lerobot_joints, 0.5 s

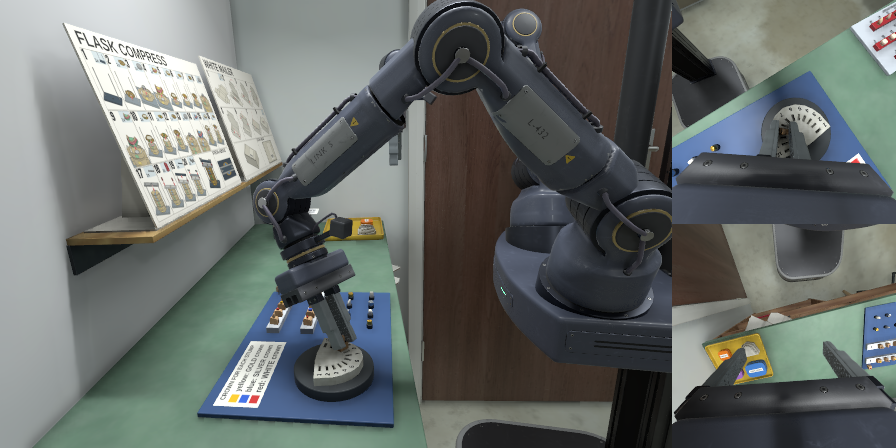R joints -9 10 5 97 -21 79 19, 410 -205 258, 0 0 -100, 0 100 0, 110. L joints 6 45 -1 83 -35 81 -17, 445 325 56, -44 25 -86, 50 87 0, 14. Torso joints 475. Camera 325 804 368, 24 -93 -27, -97 -23 -5
{"right_j1.pos": -9.2, "right_j2.pos": 10.4, "right_j3.pos": 5.2, "right_j4.pos": 96.6, "right_j5.pos": -20.7, "right_j6.pos": 79.0, "right_j7.pos": 19.5, "right_grip.pos": 100, "left_j1.pos": 5.8, "left_j2.pos": 45.2, "left_j3.pos": -1.3, "left_j4.pos": 83.0, "left_j5.pos": -35.1, "left_j6.pos": 80.6, "left_j7.pos": -16.8, "left_grip.pos": 13, "t1.pos": 474.7}

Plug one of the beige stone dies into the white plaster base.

{"right_j1.pos": -9.2, "right_j2.pos": 10.3, "right_j3.pos": 5.3, "right_j4.pos": 96.6, "right_j5.pos": -20.7, "right_j6.pos": 79.2, "right_j7.pos": 19.5, "right_grip.pos": 100, "left_j1.pos": 5.9, "left_j2.pos": 44.7, "left_j3.pos": -1.2, "left_j4.pos": 83.3, "left_j5.pos": -34.8, "left_j6.pos": 80.5, "left_j7.pos": -17.1, "left_grip.pos": 27, "t1.pos": 474.2}
